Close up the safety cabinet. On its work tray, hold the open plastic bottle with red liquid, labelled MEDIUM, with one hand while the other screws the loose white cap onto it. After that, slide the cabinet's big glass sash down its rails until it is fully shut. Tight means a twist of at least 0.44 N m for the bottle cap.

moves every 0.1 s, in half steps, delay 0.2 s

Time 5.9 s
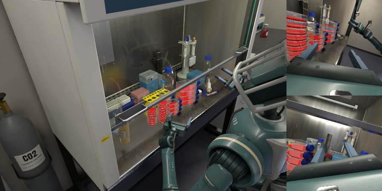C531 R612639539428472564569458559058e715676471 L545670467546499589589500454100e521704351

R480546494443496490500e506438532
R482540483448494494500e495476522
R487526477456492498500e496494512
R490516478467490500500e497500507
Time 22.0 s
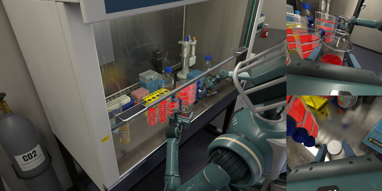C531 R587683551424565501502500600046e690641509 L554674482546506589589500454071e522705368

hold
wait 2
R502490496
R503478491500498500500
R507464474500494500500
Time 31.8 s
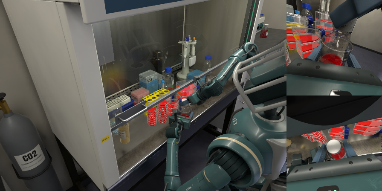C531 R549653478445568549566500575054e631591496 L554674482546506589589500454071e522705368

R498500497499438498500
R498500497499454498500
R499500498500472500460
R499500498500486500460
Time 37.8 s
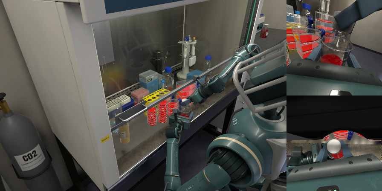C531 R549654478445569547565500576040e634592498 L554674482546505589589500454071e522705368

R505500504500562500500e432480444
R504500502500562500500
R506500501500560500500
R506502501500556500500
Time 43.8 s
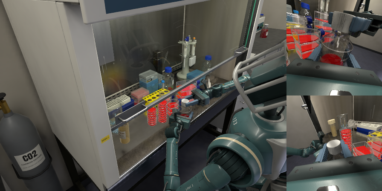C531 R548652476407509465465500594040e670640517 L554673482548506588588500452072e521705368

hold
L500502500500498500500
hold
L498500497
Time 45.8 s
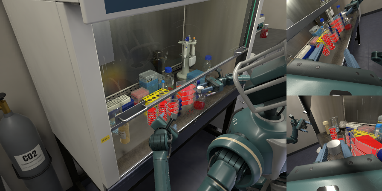C531 R580648508405509469469500595040e702641500 L518642424520531593566566464058e513678320

R566486598500524500500 L432426415504474553500
R548488605500528500500 L431424416504472553500
R519492612500532500500 L431424414505470554500
R484496611500534500500 L435428419504470553500
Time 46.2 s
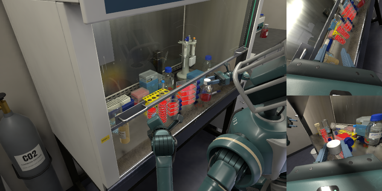C531 R593645529402509485485500599040e708645494 L504626406491531595541588476046e512676320

R450500602500532500500 L444434429502472544500
R426504592502530499500e438460551 L457448445503478534500
R415508585502530499500e427456553 L471466464503484522500
R412506582500530500500e420464550 L484480479502490513500
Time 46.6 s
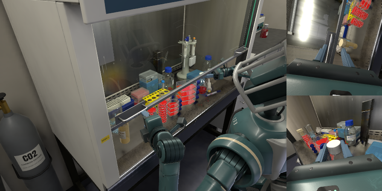C531 R585645551401510508508500600040e700640502 L492612391464521591513598482046e511672320

R415510582500530500500 L492492491
R417508585500532500500 L496498498
R422508589500536500500 L500500500500500500500
R427506593500540500500
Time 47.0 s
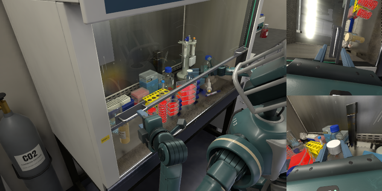C531 R569647567404509526527500596040e687635510 L490610389459518589508598483046e510672319

R433506599502542499500 L500500500
R439508597502542499500
R445512591500540500500
R456514575500532500500
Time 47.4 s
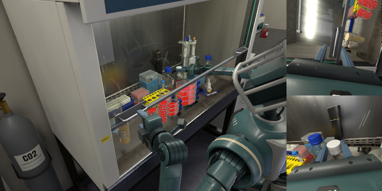C531 R555648588415510553553500585040e666636517 L490610389459518589508598483046e510672319

R470512546500520500500
R485510522501512502500
R493508507
R497508502
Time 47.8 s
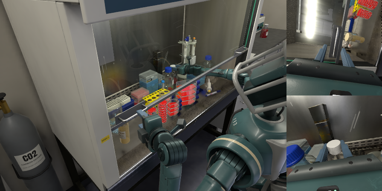C531 R547651602428509569569500572040e646640519 L490610389459518589508598483046e510672319

R500502500
hold
hold
hold
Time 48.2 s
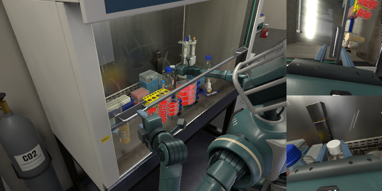C531 R547652602428509569569500572040e645642519 L490610389459518589508598483046e510672319

R500500500500500500518
hold
hold
hold
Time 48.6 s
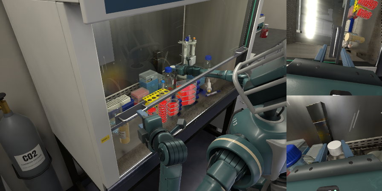C531 R547652602428509569569500572049e645642519 L490610389459518589508598483046e510672319

R502500496
R508500490
R521498481497500499500
R537500466494500499500e558480500
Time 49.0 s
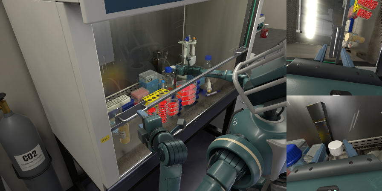C531 R547652601428509569569500572058e647642519 L490610389459518589508598483046e510672319

R558500450492502498500e582476497
R576502433489504498500e602476488
R589504425483506497500e608474479
R593504422479506497500
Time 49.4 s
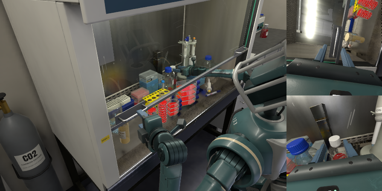C531 R559652591430514570571503571058e664637518 L490610389459518589508598483046e510672320

R593506420476506497500
R593508420475506495500
R593506420475504495500
R590504419474504493500
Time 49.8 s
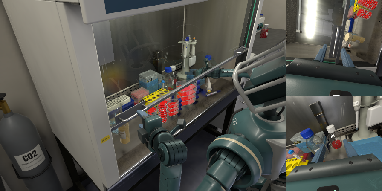C531 R579653573433527570574513566058e686635511 L490610389459518590508598483046e510672319

R591504416476502492500 L499502503
R589502413477500491500 L496504508
R586500412477498491500 L493506519
R585498411479494490500 L489508531
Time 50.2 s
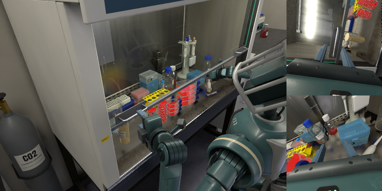C531 R598653555436542565576520562058e704642499 L490610389459518589508598483046e510672319

R585496411480492492500e550556431 L485510539
R585494411482492490500 L483512543
R577494413483490489500 L485512539
R568496424486490490500 L490508525
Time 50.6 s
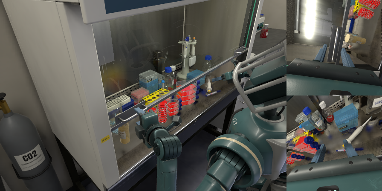C531 R616652536437554555575523562058e716653484 L487612397459519590508598483046e511671319

R551496443488492493500e512534463 L494504513500500500460
R532496462491496494500e507524481 L499502506500500500460
R519498478495496496500 L499500503500500500460
L500500500500500500467
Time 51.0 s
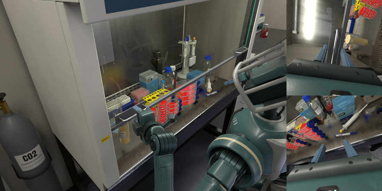C531 R628652523438562548573524564058e719661475 L485614401460519590508598483033e510671319

hold
hold
hold
hold
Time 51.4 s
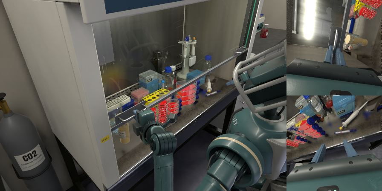C531 R629652522437563546572524565058e719661474 L485614401460519590508598483011e511671319

hold
L500508500
L500522500
L498550501e520546506
L498582501e535570510
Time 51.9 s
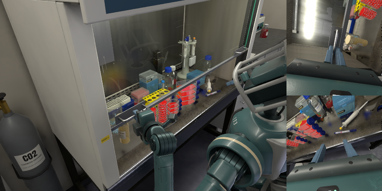C531 R629652522437563546572524565058e719661474 L485614401459517590509599486010e511673320

L498612501e551590516
L497622502
L497628502
L495626503
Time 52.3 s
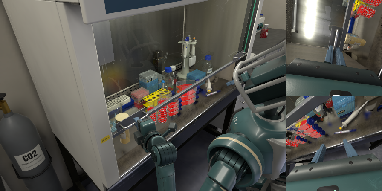C531 R629652522437563546572524565058e719661474 L486628401459515590507599487010e521691324

L495628503
L493628504492500498500
L493628504493500497500
L493626504
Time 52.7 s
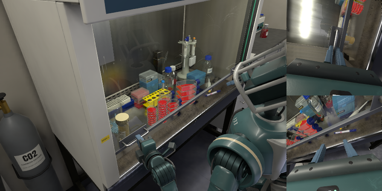C531 R629652522437563546572524565058e719661474 L486651401459515590507599487010e542708329

L492610505
L492590505
L492564505
L492546505
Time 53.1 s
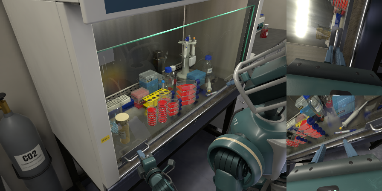C531 R629652522437563546572524565058e719661475 L486671400460515590509599487010e561714333

L492532505
L492524505
L492526505
hold
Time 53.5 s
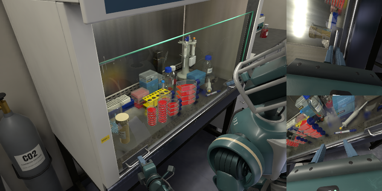C531 R629652522437563546572524565058e719661475 L486677400460515590508599487010e564715333

hold
L492528505
L492530505
hold
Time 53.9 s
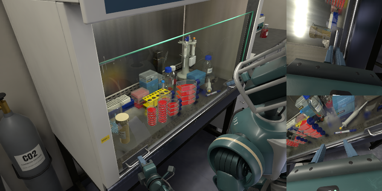C531 R629652522437563546572524565058e719661474 L486677400460514590508599488010e565715334

hold
L492516505
L492504505489500498526
L492502505
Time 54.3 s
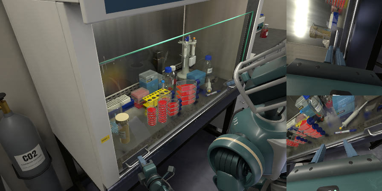C531 R629652522437563546572524565058e719661474 L486677400460514590508599489010e564715334

hold
hold
hold
L500500500499500498500
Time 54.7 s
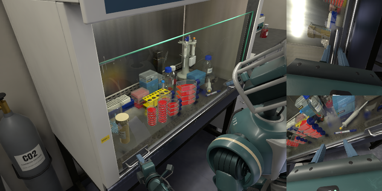C531 R629652522437563546572524565058e719661475 L485677401460518590509598485033e562714333

L501500497499500498524
L507496486500500500500
L515490471
L524482449
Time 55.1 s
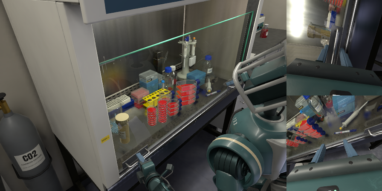C531 R629652522437563546572524565058e719661475 L485677401460519590509598484045e562714332

L530476433
L527480439
L519486459
L510492482
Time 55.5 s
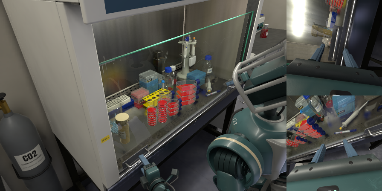C531 R629652522437563546572524565058e719661475 L490673391460518590509598484060e566712328

L504498495
hold
hold
hold
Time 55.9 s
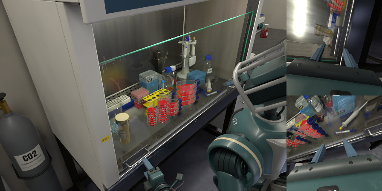C531 R629652522437563546572524565058e719661475 L492671386460518590509598484060e569711326

hold
hold
hold
hold
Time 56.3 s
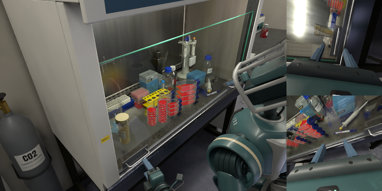C531 R629652522437563546572524565058e719661475 L492671385460518590509598484060e569711326

hold
hold
hold
hold
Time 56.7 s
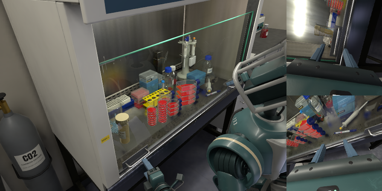C531 R629652522437563546572524565058e719661475 L492671385460518590509598484060e569711326

hold
hold
hold
hold
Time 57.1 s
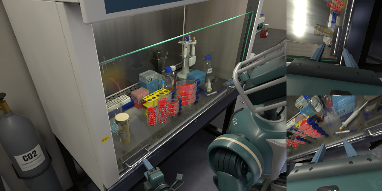C531 R629652522437563546572524565058e719661475 L492671386460518590509598484060e569711326

hold
hold
hold
hold
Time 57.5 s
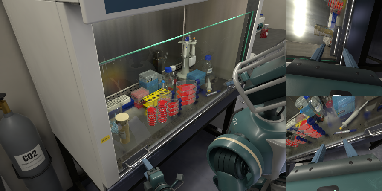C531 R629652522437563546572524565058e719661475 L492671386460518590509598484060e569711326

done
